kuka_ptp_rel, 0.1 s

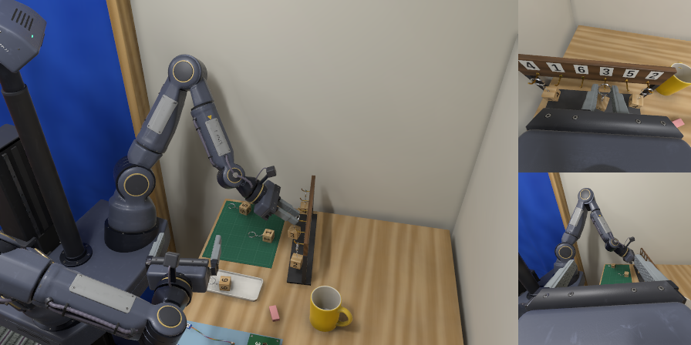R joints 12 28 15 92 54 92 64, 414 -51 1174, -33 94 -7, 94 33 1, 110. L joints 44 24 32 128 -151 36 -51, 508 337 946, 79 20 -58, 25 -97 0, 24. Torso joints 504. Camera 841 -616 1883, -33 72 -61, 91 41 -2

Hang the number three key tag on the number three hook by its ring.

L: PTP_REL {A1 -0.05, A2 0.91, A3 -0.13, A4 -0.39, A5 -0.42, A6 0.45, A7 -0.01}
L: GRIP(0.0)
